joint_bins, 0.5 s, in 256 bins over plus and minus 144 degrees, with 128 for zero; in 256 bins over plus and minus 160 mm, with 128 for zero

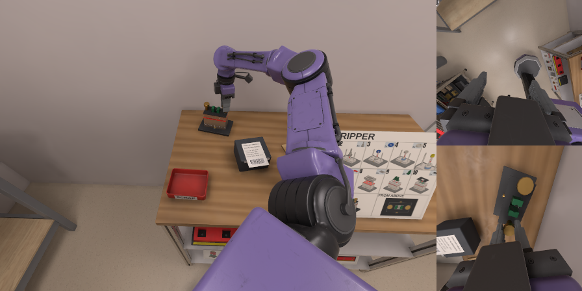R joints 124 63 27 62 -36 -85 -42, 510 -602 132, 0 0 -100, 79 -62 0, 24. L joints 170 -8 -42 81 53 -118 1, 403 426 509, 0 0 -100, 0 -100 0, 94. Torso joints 807. Base. Head -50 49. Camera 99 -60 669, 42 -50 -76, -77 -64 0

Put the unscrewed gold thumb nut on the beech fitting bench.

124 131 137 128 123 125 75 38 128 128 128 128 128 128 128 255 128 128 128 128 128 128
